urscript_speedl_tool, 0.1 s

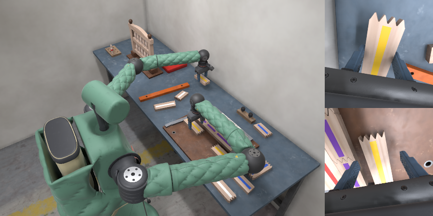R 148 1252 1175, 0 100 0, -85 0 -53, 84. L 240 1244 1655, 1 100 1, -85 1 -52, 54. Camera 2068, -4 68 73, 100 6 0

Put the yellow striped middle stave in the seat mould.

speedl(in_tool([0.233, 0.007, 0.005, 0.00, 0.00, 0.00]), a=5) # right
rq_move(59) # right
speedl(in_tool([0.237, 0.165, 0.003, 0.00, 0.00, 0.00]), a=5) # left
rq_move(160) # left
